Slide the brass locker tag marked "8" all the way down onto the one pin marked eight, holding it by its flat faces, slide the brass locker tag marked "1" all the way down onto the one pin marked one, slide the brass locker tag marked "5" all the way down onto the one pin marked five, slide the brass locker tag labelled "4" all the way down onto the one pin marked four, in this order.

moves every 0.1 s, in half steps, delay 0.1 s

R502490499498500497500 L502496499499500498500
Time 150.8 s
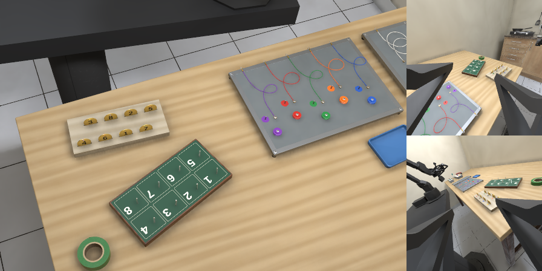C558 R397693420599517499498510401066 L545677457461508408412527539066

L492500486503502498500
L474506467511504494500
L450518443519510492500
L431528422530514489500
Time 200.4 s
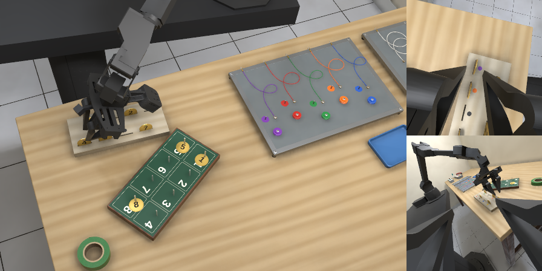C558 R397693420599517499498510400066 L451726392455588487467497594027

L493516498
L494530502
L495532504
L494518502
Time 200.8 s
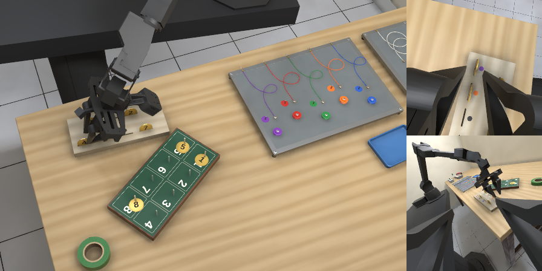C558 R397693420599517499498510400066 L451730392454588485467498594027

L494504499
hold
hold
L494492499498500501473
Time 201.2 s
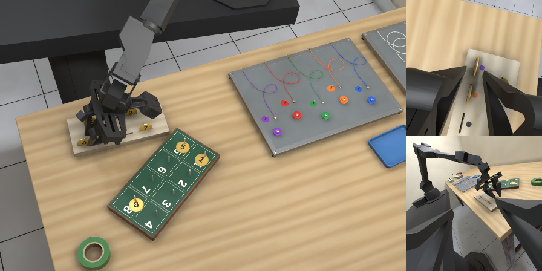C558 R397693420599517499498510400066 L451733392454588485467498594027

hold
hold
hold
L496490498
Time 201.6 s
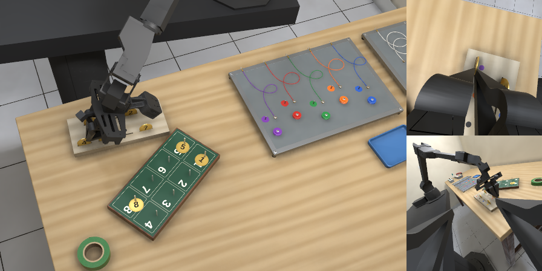C558 R397693420599517499498510400066 L451733392454588485467498594001

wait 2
L494442492494502502500
L494398487488502504500
L504374476480508503500
L514360463469514506500
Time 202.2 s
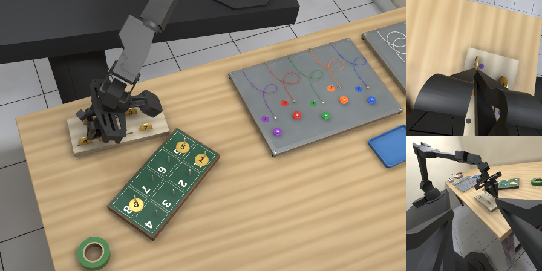C558 R397693420599517499498510400066 L452731393455588486467498594001

L528380452459518507500
L542408444455520505500
L547428440454520506500
L545438441452520504500
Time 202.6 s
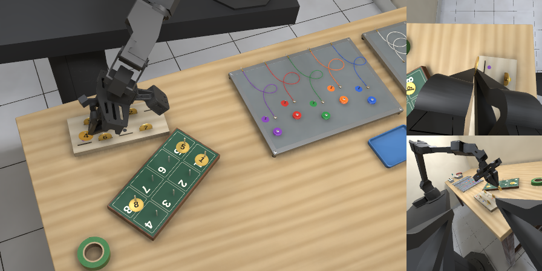C558 R397693420599517499498510400066 L456719387452585477479515597001

L544440443452520504500
L542440444452520504500
L545456447455522505500
L546472448458522505500
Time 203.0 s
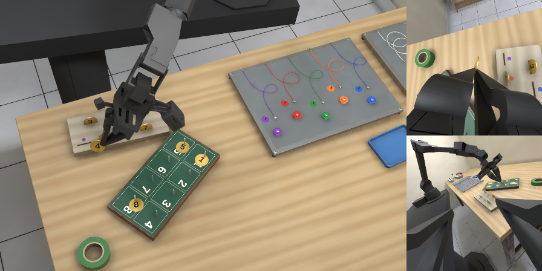C558 R397693420599517499498510400066 L463718380448579466493536593001

L549476449458520505500
L549478446458518505500
L546478446458520505500
L543478445458520505500
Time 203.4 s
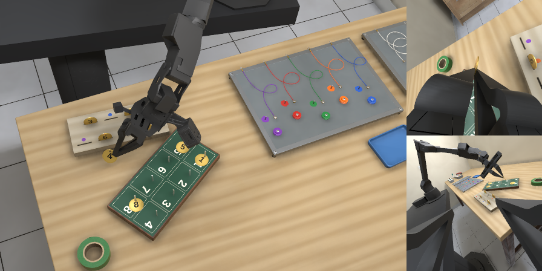C558 R397693420599517499498510400066 L470716372442569456506557582001

L545478444458520505500
L544474443455520505500
L545474441455520505500
L544476443455520505500
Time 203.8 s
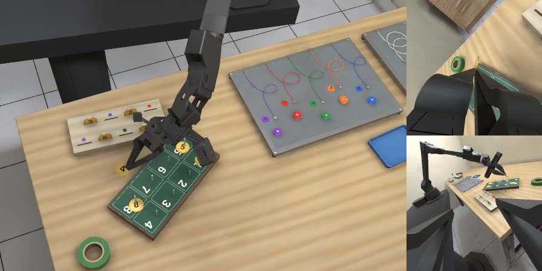C558 R397693420599517499498510400066 L478716365436558450517574565001

L545478444457522506500
L546480446457522506500
L549482446457522503500
L549484446457522503500
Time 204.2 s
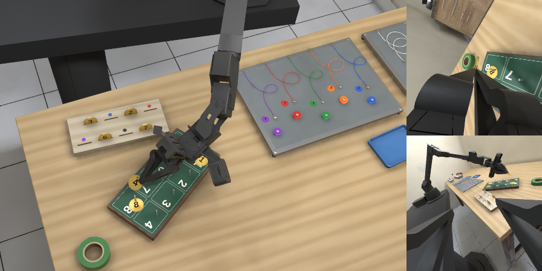C558 R397693420599517499498510400066 L485717357429546447524587543001

L543496445463520501500
L535508447471516502500
L522514454481510502500
L513512464
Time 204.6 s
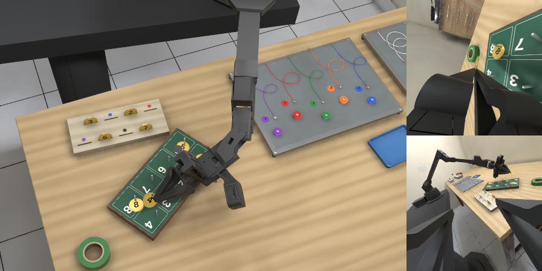C558 R397693420599517499498510400066 L492721350423537448528593525001

L504500476
L500488484
hold
L501476492
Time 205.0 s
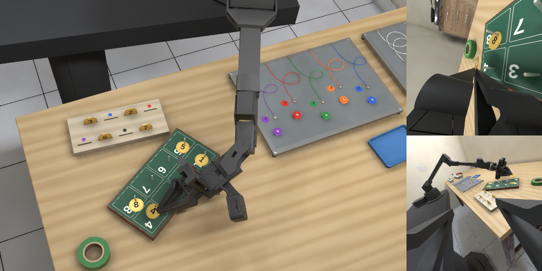C558 R397693420599517499498510400066 L493725347422536448528593523001

L501476492
L504482489
L506488485
L507490487
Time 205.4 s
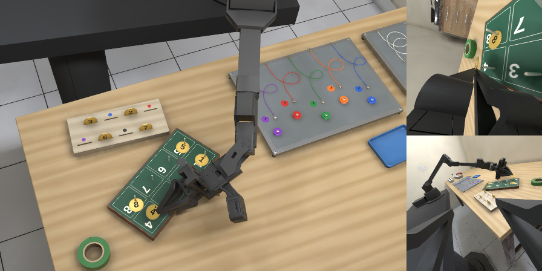C558 R397693420599517499498510400066 L493725347422536448528593523001

hold
L505478491
hold
L501476492
L498484494
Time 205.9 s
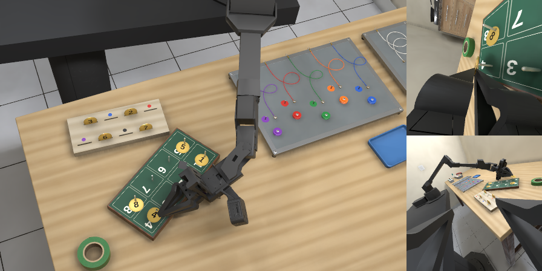C558 R397693420599517499498510400066 L493727346422536448528593523001

L495492494
L495492494
hold
hold
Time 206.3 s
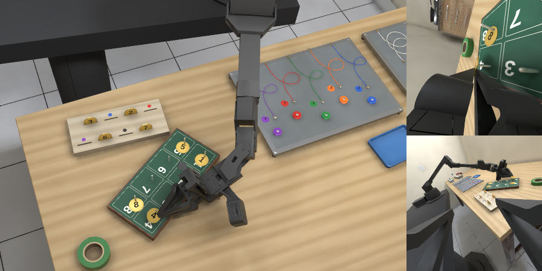C558 R397693420599517499498510400066 L493728346422536449528593523001

hold
L497480492
L498482491
hold
hold
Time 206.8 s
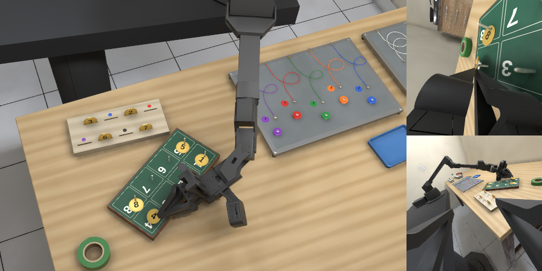C558 R397693420599517499498510400066 L493729346422536449528593523001

hold
hold
L498476491493500501510
L498476491493500501507
hold
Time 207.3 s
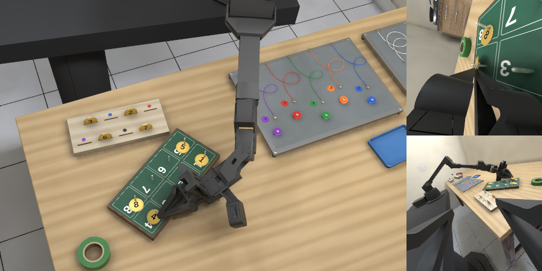C558 R397693420599517499498510400066 L493729346422536449528593523003

hold
L498476491494500502519
hold
hold
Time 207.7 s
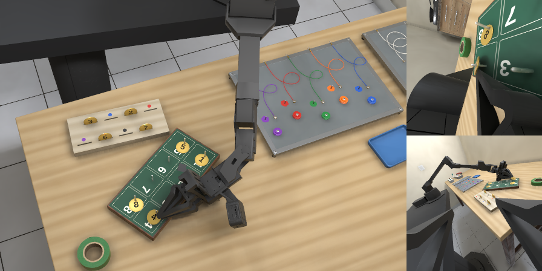C558 R397693420599517499498510400066 L493730346422536449528593523018

hold
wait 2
L506450498491500502493
L514428502491502502500
L512414509490506500500
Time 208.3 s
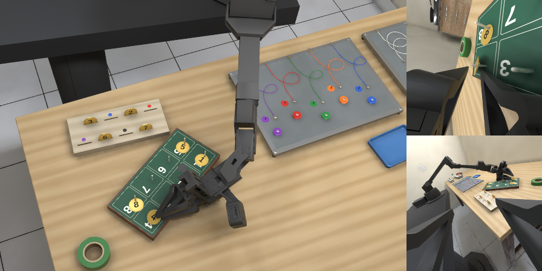C558 R397693420599517499498510400066 L493730346422536449528593522018

L507406509491508502500
L495422504492510499500
L483450498494508499500
L481462495
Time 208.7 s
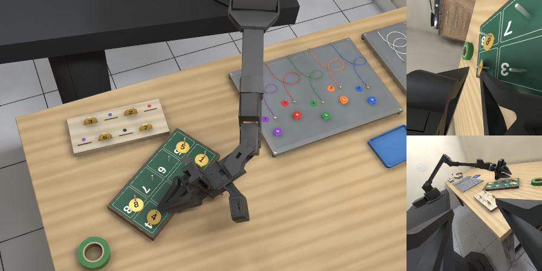C558 R397693420599517499498510401066 L494726349420536452529593522018

L483464491493504501500
hold
hold
L495476494
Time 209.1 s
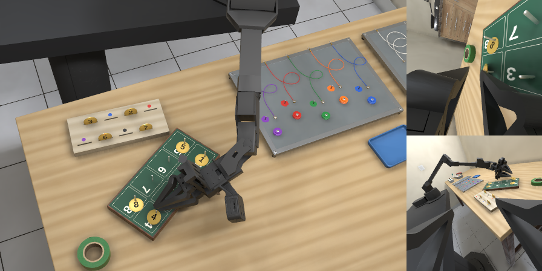C558 R397693420599517499498510400066 L492724349419536453530593521018

L494476492
hold
L494476492
hold
hold
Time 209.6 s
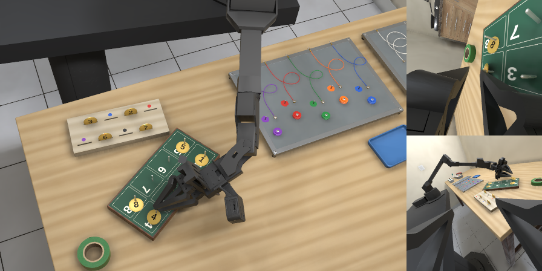C558 R397693420599517499498510400066 L492724348419536453530593521018

L498484494
L499492493
L501500494
L501500494
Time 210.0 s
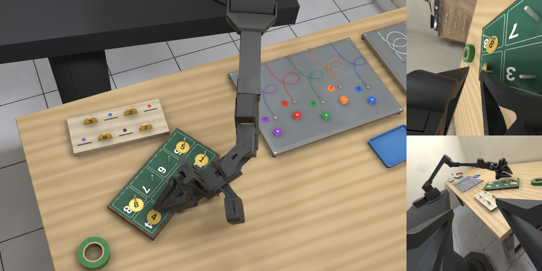C558 R397693420599517499498510400066 L492725348419536453530593522018

L501492494
L502484493
hold
hold
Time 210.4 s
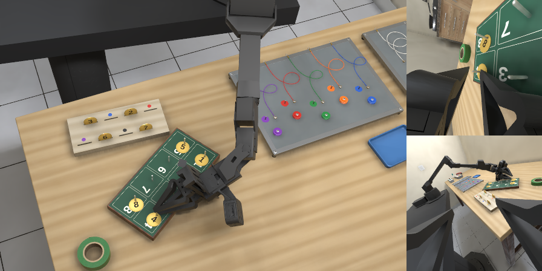C558 R397693420599517499498510400066 L492728349419537454530593521018

L514452499491500502500
L531428506488500501500
L545400515
L558368518487500500540
L563350519490498500540
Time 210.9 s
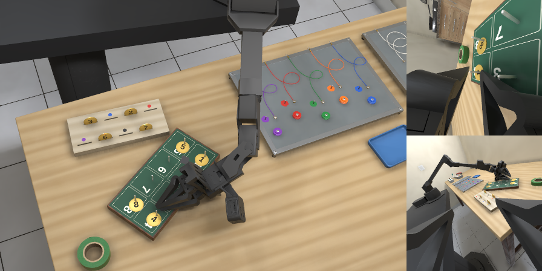C558 R397693420599517499498510400066 L494727351419537455530593521018

L560348521490500500540
L547360521490500500515
L536380517
L521406511
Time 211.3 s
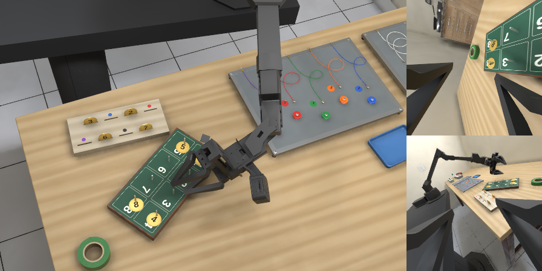C558 R397693420599517499498510401066 L503712355419536453530593520066

hold
hold
hold
hold
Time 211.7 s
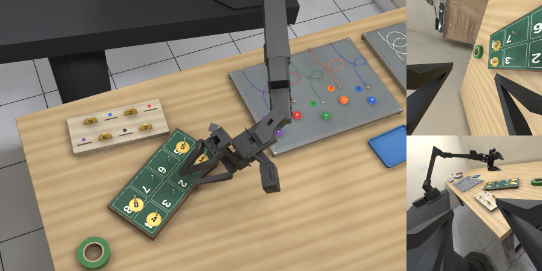C558 R397693420599517499498510400066 L506706356419536453530593520066

hold
hold
hold
hold
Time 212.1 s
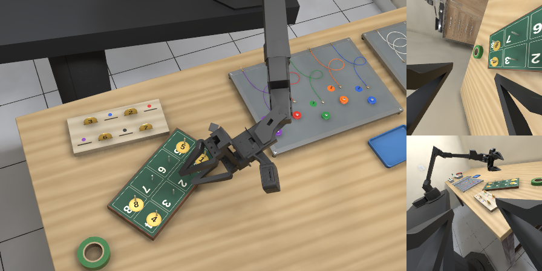C558 R397693420599517499498510400066 L506707356419536453530593520066

hold
hold
hold
hold
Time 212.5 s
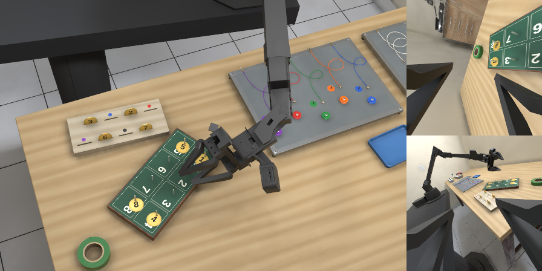C558 R397693420599517499498510400066 L506707356419536453530593520066

done
